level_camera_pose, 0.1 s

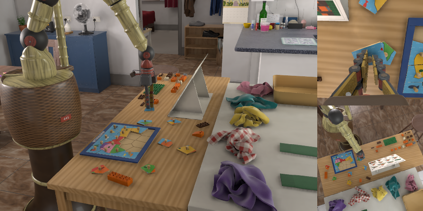R -70 636 1559, 0 100 0, -24 1 -97, 9. Base. Camera 725, -1 38 92, 100 3 0
R482659640500600500476501403009 B500500500

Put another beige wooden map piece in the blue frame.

R482660622499600500463500407000
